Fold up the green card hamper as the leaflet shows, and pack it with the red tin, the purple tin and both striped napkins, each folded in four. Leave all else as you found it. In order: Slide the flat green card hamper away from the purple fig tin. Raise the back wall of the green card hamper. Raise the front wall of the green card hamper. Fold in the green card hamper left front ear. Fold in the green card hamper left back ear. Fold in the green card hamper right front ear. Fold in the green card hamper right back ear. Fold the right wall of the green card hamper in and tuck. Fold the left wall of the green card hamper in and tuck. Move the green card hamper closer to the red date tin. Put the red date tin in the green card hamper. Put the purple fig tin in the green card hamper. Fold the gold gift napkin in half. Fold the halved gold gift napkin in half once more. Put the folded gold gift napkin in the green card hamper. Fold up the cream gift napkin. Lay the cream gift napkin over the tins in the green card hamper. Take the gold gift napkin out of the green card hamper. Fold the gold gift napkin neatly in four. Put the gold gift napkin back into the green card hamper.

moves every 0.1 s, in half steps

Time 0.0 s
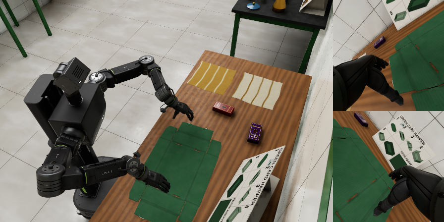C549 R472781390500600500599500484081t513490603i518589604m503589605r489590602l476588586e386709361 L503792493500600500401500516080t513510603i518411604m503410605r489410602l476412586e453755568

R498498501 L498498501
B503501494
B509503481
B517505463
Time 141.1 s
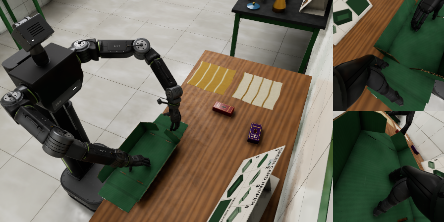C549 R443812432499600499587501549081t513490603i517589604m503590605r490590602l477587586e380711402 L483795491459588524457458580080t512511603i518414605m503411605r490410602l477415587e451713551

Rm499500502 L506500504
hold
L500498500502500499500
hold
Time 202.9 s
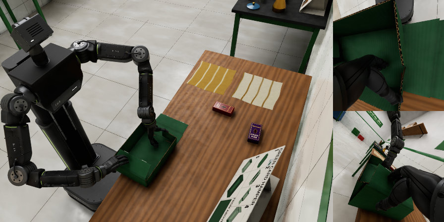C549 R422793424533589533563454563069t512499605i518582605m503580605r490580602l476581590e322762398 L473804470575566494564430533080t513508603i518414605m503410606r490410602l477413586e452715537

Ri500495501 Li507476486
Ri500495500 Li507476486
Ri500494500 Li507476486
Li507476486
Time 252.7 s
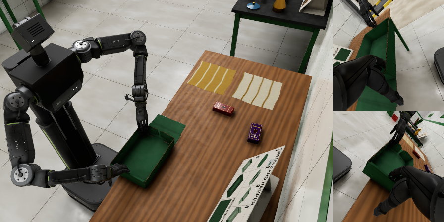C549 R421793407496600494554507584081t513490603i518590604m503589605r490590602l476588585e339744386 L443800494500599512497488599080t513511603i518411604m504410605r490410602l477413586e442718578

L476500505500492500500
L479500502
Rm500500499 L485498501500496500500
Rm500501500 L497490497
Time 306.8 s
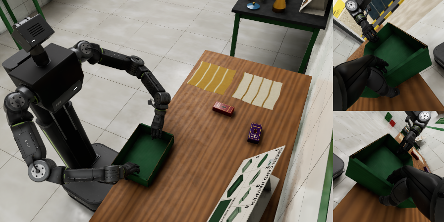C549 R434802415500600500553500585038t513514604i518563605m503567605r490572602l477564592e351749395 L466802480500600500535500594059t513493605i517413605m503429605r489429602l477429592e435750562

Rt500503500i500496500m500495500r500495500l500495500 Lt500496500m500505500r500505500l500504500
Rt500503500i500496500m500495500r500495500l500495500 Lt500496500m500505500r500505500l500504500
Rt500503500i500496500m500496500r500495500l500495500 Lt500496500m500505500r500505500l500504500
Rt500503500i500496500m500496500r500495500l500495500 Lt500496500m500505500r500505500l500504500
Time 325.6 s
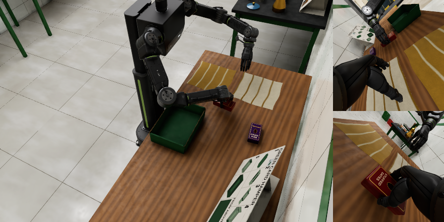C549 R565799526500600500549500587055t514508605i517577607m503574605r490574602l477575592e483747492 L602784592500600500528500596077t513506605i518416606m504416606r489415602l477416588e569742675

hold
hold
hold
R498484501
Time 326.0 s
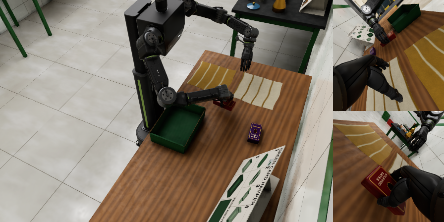C549 R565798526500600500549500587055t514508605i517576607m503574605r490573602l477574592e483746492 L602784592500600500528500596077t513506605i518416606m504416606r489415602l477416588e569742675

R496470500500502500500t498536490i501490501m501484497
R490450497500504500500
R480442493500510500500
R459444483500518500500
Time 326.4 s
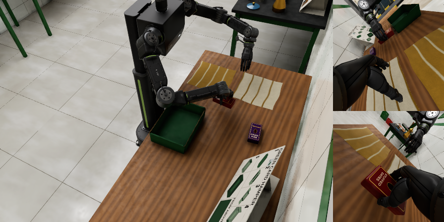C549 R563791526500600500552500585055t514508605i518576607m503574605r490573602l477575592e481744490 L602784592500600500528500596077t513506605i518416606m504416606r489415602l477416588e569742675

R438456472500528500500
R422472466500536500500
R414486460500540500500
R412494461500540500500
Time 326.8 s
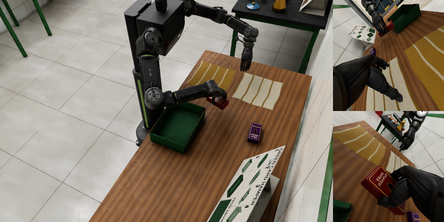C549 R551787520500600499567500574055t514508605i518576607m503574605r490573602l477575592e468740485 L602784592500600500528500596077t513506605i518416606m504416606r489415602l477416588e569742675

R411498459503540501500t497536490
R412498461503542501500
R412498461501542502500
R412498461500542500500
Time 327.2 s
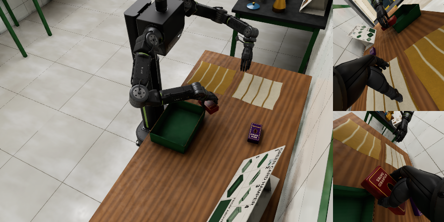C549 R538787513500600500583500556055t512508605i518576607m503574605r490574602l477575592e450732482 L602784592500600500528500596077t513506605i518416606m504416606r489415602l477416588e569742675

R411498459500542500500
R410498460500542500500
R410498462500540500500
R412498461500540500500
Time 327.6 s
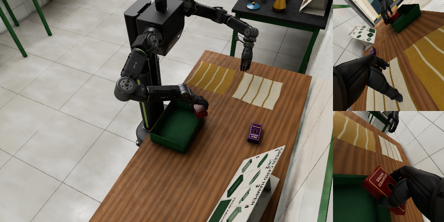C549 R524787507501600500593499536055t512508605i518576607m503574605r490574602l477575592e436719481 L602784592500600500528500596077t513506605i518416606m504416606r489415602l477416588e569742675

R412498461501542502500
R412498461501542502500
R412496461501542502500
R410496462500542500500
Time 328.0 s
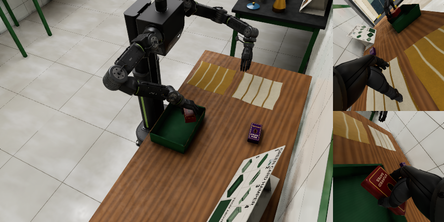C549 R510787500500600500599500513055t512508605i518576607m503574605r490574602l477575592e427703484 L602784592500600500528500596077t513506605i518416606m504416606r489415602l477416588e570742675

R410498462500542500500t500537491i500492501
R411498464500542500500
R411498464500542500500
R411498464500542500500
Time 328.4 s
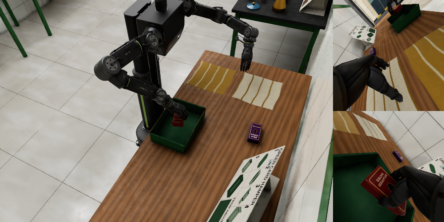C549 R496786493500600500600500490055t512507605i518576607m503574605r490573602l477575592e419692489 L602784592500600500528500596077t513506605i518416606m504416606r489415602l477416588e570742675

R411500464500542500500
R415512464501540502500
R423528467501536502500
R441550475500528500500e459544527
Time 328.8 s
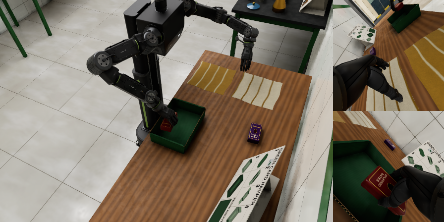C549 R483789487500600500595500469055t512507605i518576607m503574605r490573602l477575592e410691497 L602784592500600500528500596077t513506605i518416606m504416606r489415602l477416588e570742675

R462568485500518500500e475568512
R480578493e490574497
R491578499e502570489
R496570501e511558485 Le498500501
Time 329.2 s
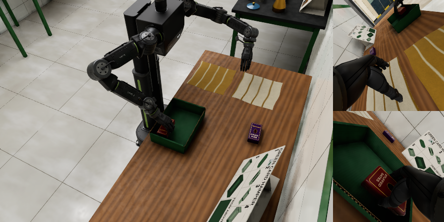C549 R479801486500600500593500464055t512507605i518576607m503574605r490573602l477575592e407701498 L602784592500600500528500596077t513506605i518416606m504416606r489415602l477416588e570742675

R499560503t501537491m501484498
R499548503
R499536503
R499522503
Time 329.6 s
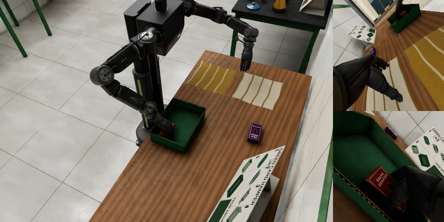C549 R479809486500600500593500464055t512507605i518577607m503574606r490573602l477574592e409709496 L602784592500600500528500596077t513506605i518416606m504416606r489415602l477416588e569742675

hold
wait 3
Rt501529495i500493501m501488499r500495500
Rt500510500i500498501m500496500r500498500l500499500
Rt500499500i500501500m500501500r500501500l500501500
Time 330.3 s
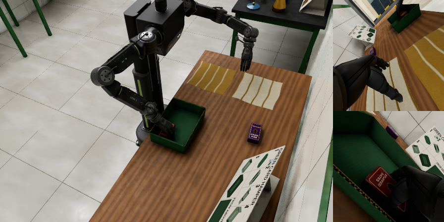C549 R479810486500600500593500464057t513506605i518578607m503574606r490573602l477574592e409710495 L602784592500600500528500596077t513506605i518416606m504416606r489415602l477416588e569742675

Rt500499500r500502500l500502499
Rt500500499i500501500m500503500r500503500l500503499
Rt500499500i500501500m500503500r500503500l500504499
Rt500495500i500503500m500506500r500506500l499506498
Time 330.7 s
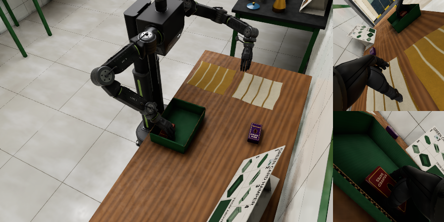C549 R479810486500600500593500464062t513504604i518581607m503576606r490576603l477576591e409710496 L602784592500600500528500596077t513506605i518416606m504416606r489415602l477416588e569742675

Rt500489499i500506498r500506500l499506497
Rt500493500i500508498r500504500
Rt500498500i500509497l500502499
R498496501
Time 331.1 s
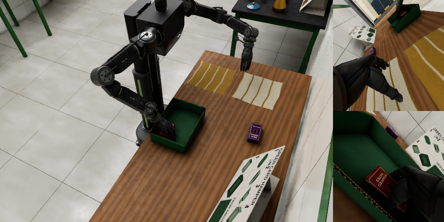C549 R479810486500600500593500464076t513495604i518586605m503581606r489581603l477580590e409710496 L602784592500600500528500596077t513506605i518416606m504416606r489415602l477416588e569742675

R498484501i500503499
R498468501t500501500
R499446503
R501428502i500499500
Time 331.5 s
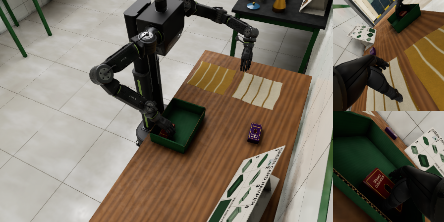C549 R479806486500600500593500464075t513497604i518589604m503581606r489581603l477581590e408707496 L602784592500600500528500596077t513506605i518416606m504416606r489415602l477416588e569742675

R507412502i500498501
R520408501i500497501
R548422501499500498500i500496501
R566446500i500496500
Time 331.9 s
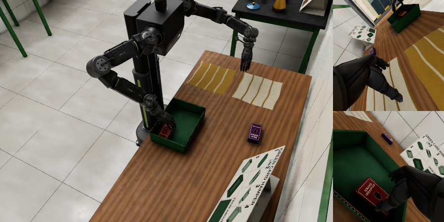C549 R482793486500600500593500464074t513497604i518586605m503581606r489581603l477581589e408696497 L602784592500600500528500596077t513506605i518416606m504416606r489415602l477416588e569742674

R560470500i500496500
R537486501499500498500i500497500
hold
hold
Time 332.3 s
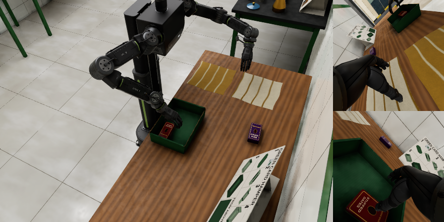C549 R490789485501600500593499464071t513497604i518581605m503581606r489581603l477581589e411696494 L602784592500600500528500596077t513506605i518416606m504416606r489415602l477416588e569742675

hold
hold
R534500500499500498500t500497500i500503500m500503500r500503500l500503498
R568500498t500492499i500508499m500509500r500508500l500507497
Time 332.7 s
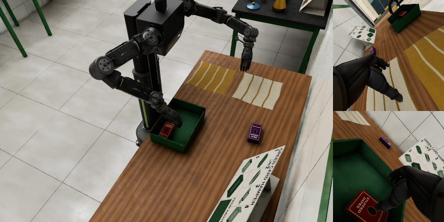C549 R491789485501600499593499464073t513497604i518582605m503582606r489582603l477581589e412697494 L602784592500600500528500596077t513506605i518416606m504416606r489415602l477416588e569742675

R595500496499500496500
R604498497499500496500r500505499l499506497
R606498498498500494500
R609498499
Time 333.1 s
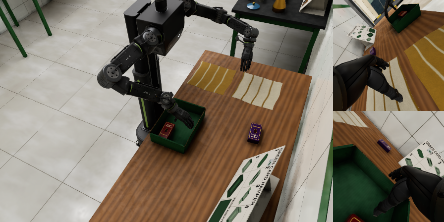C549 R506790484503600499593497464081t513490603i518589604m503590606r489590602l477587586e421704487 L602784592500600500528500596077t513506605i518416606m504416606r489415602l477416588e569742675

R609498499498500494500
R609498499
R608498497498500494500
R608498497
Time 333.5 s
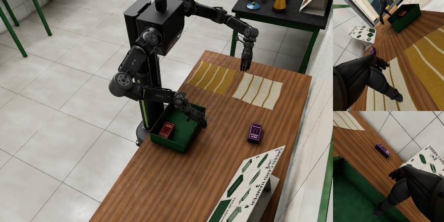C549 R524790484505600499593495464081t513489603i518589604m503590606r489590602l477588586e434712481 L602784592500600500528500596077t513506605i518416606m504416606r489415602l477416588e569742675

R608498497496500495500
R608498497
R608498497496500495500
R608498497498500494500
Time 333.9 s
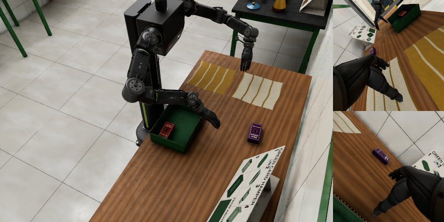C549 R541790483507600497593493464081t513489603i518589604m503590606r489590602l477588586e448719479 L602784592500600500528500596077t513506605i518416606m504416606r489415602l477416588e569742675

R608498497498500494500
R606500498498500494500e593526503
R608498497e597522508
R608498497498500494500e599518511
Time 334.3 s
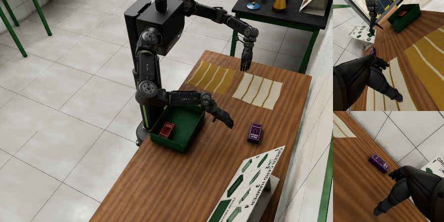C549 R559790482509600497593491464081t513489603i518589604m503590606r489590602l477588586e462724479 L602784592500600500528500596077t513506605i518416606m504416606r489415602l477416588e569742675

R608498497498500494500
R607498495
R607498495496498495500
R607498495496500495500
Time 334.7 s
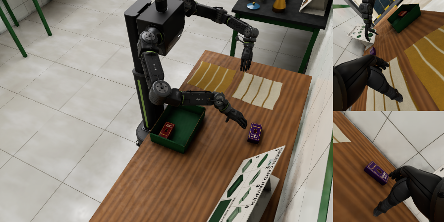C549 R576790481511599497593489464081t513489603i518589604m503590606r489590602l477588586e478727482 L602784592500600500528500596077t513506605i518416606m504416606r489415602l477416588e569742675

R607498495496500495500
R606502496498500494500
R602514497498500494500
R591526497498500494500
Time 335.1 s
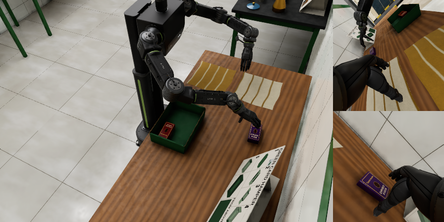C549 R594791480513599496593487465081t513490603i518589604m503590606r489590602l477588586e494729488 L602784592500600500528500596077t513506605i518416606m504416606r489415602l477416588e569742675

R561524498496500495500
R532516499
hold
hold
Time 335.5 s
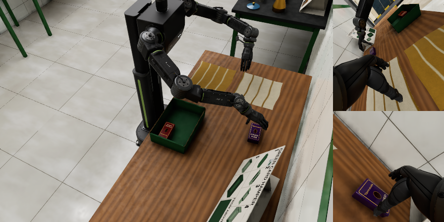C549 R602794480514599495592485465081t513490603i518589604m503590606r489590602l477588586e502731494 L602784592500600500528500596077t513506605i518416606m504416606r489415602l477416588e569742675

hold
hold
R502528499
R504556500e527522532
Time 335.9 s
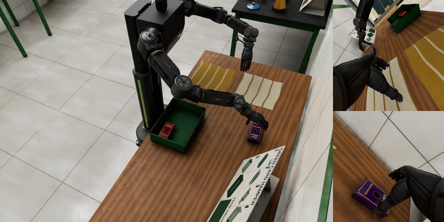C549 R602795480515599494592484465081t513490603i518589604m503590606r489590602l477588586e502732495 L602784592500600500528500596077t513506605i518416606m504416606r489415602l477416588e569742675

R504574500
R503574501
R498564501
R496550501
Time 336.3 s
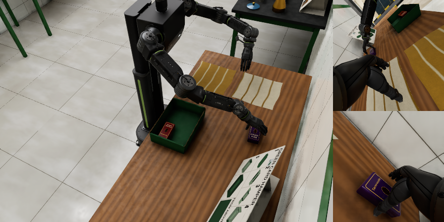C549 R603807480514599495592485465081t513490603i518589604m503590606r489590602l477588586e507737501 L602784592500600500528500596077t513506605i518416606m504416606r489415602l477416588e569742675

R496532501
hold
hold
hold
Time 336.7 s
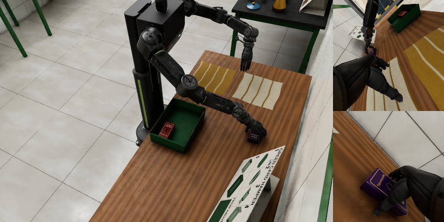C549 R603811480515599494592484465081t513490603i518589604m503590606r489590602l477588586e509739504 L602784592500600500528500596077t513506605i518416606m504416606r489415602l477416588e569742675

hold
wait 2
R495498504
hold
hold
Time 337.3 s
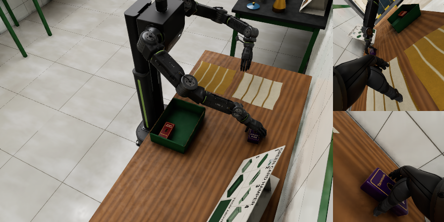C549 R603811480515599494592484465081t513490603i518589604m503590606r489590602l477588586e508739504 L602784592500600500528500596077t513506605i518416606m504416606r489415602l477416588e569742675

R494496502
hold
hold
hold
Rt500502501i500497501m500497500r500496500l500498501
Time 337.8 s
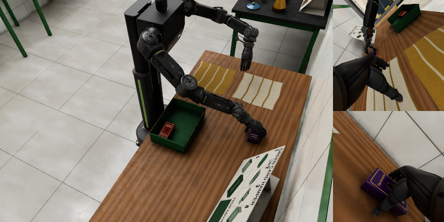C549 R603811480515599494592484465081t513490603i518589604m503590606r489590602l477588586e508739504 L602784592500600500528500596077t513506605i518416606m504416606r489415602l477416588e569742675

Rt500504501i500495501m500495499r500494500l500497502
Rt500505501r500494500
Rt500505501i500495500m500495500r500494500
Ri500495500m500494500r500494500l500497502
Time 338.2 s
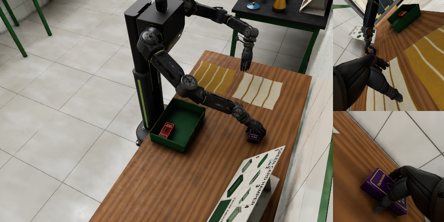C549 R603811480515599494592484465075t513495604i518582605m503583605r489582602l477585587e508739504 L602784592500600500528500596077t513506605i518416606m504416606r489415602l477416588e569742675

Ri500495500m500494500r500494500l500496502
Ri500495500m500495500r500494500
Ri500495500m500495500r500494500l500497501
Rt500502499i500495500m500495500r500494500l500497501
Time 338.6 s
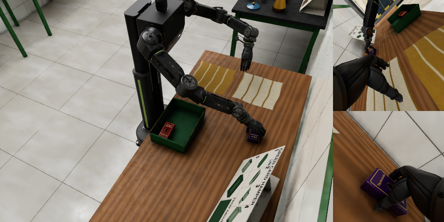C549 R603811480515599494592484465067t513497605i517575605m503576605r490574602l477580590e508739503 L602784592500600500528500596077t513506605i518416606m504416606r489415602l477416588e569742675

Rt500502499i500495500m500495500r500494500
Rt500503499i500495500m500495500r500500501l500495502
Rt500505500i500495500m500495500r500502500l500490502
Rt500506500i500499500m500495500r500502500
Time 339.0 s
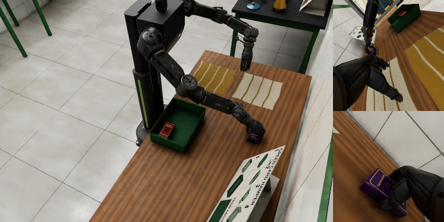C549 R603811480515599494592484465058t513500604i517571605m503571605r489574602l477572592e508739503 L602784592500600500528500596077t513506605i518416606m504416606r489415602l477416588e569742675

Rt500503500m500500501l500494500
Rt500517501i500493500m500497500r500498500l500501500
Rt501532497i500485498m500493498r500496500l500499500
Rt502541493i500479497m500490498r500495500l501497500
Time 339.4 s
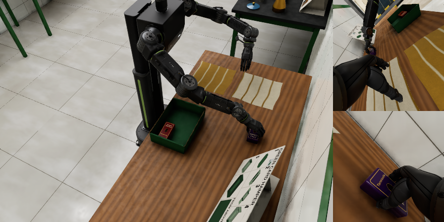C549 R603811480514599494592485465055t513503605i518570605m503570605r489572602l477572591e508739503 L602784592500600500528500596077t513506605i518416606m504416606r489415602l477416588e569742675

Rm500489498r500495500l501497501
Rt502540492i499478496m500488498r500495500l501496501
hold
Rl500498500
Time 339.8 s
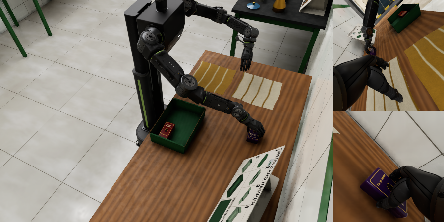C549 R603811480514599494592485465055t514503605i517570605m503570605r489570602l477571592e508739503 L602784592500600500528500596077t513506605i518416606m504416606r489415602l477416588e569742675

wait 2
R496488501
R494478502
R489464504t500540492m501489498r501495499l501497500
R482456509
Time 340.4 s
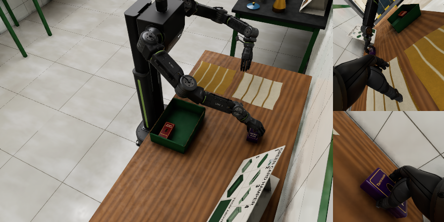C549 R603809480514599494592485465054t514503605i517570605m503570605r489570602l477570592e507738501 L602784592500600500528500596077t513506605i518416606m504416606r489415602l477416588e569742675

R476452511
R472456515
R472462515
R473468515
